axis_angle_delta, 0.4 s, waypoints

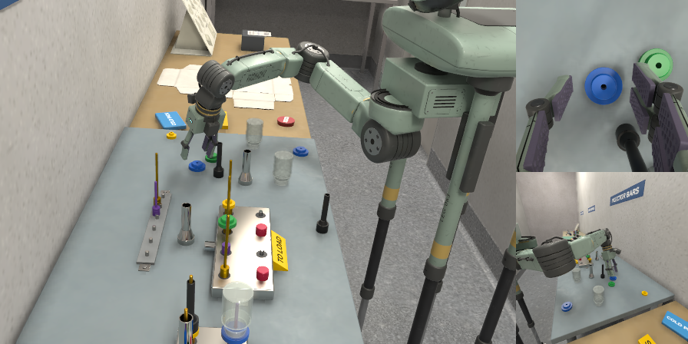R 670 -220 54, 12 -33 -94, -94 -35 0, 59. Base. Camera 883 1099 715, -25 -85 -47, -97 24 7

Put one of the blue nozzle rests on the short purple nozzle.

position: -0.2 0.0 -2.9; rotation: -0.77 -0.64 0.00 0.5
